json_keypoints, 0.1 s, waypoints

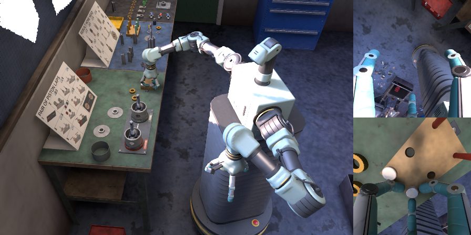R 408 -595 25, 0 0 -100, -100 6 0, 33, tips 0 -25 133, 21 12 132, -21 12 132. L 304 367 385, 0 0 -100, 72 -70 0, 142, tips 0 82 147, 71 -41 147, -71 -41 147. Base. Camera 660 926 1390, -18 -65 -73, -97 25 2
{"right": {"points": [408.1, -595.4, 144.5, 434.2, -596.9, 24.5, 381.8, -593.5, 24.6], "thumb": [0.0, -24.6, 132.5], "index": [20.6, 12.5, 132.2], "middle": [-21.1, 12.0, 132.5]}, "left": {"points": [304.5, 366.7, 505.3, 362.5, 310.2, 385.3, 246.4, 423.3, 385.4], "thumb": [0.0, 82.0, 146.6], "index": [71.1, -41.0, 146.5], "middle": [-71.1, -41.0, 146.5]}, "base": [0.0, 0.0, 0.000]}

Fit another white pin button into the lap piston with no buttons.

{"right": {"points": [408.2, -595.4, 144.4, 431.1, -596.7, 24.4, 385.1, -593.7, 24.5], "thumb": [0.0, -19.6, 132.5], "index": [16.6, 9.5, 132.2], "middle": [-17.1, 10.0, 132.5]}, "left": {"points": [304.3, 368.5, 505.1, 362.3, 311.0, 385.5, 246.2, 424.1, 384.7]}, "base": [-0.1, 0.2, -0.001]}
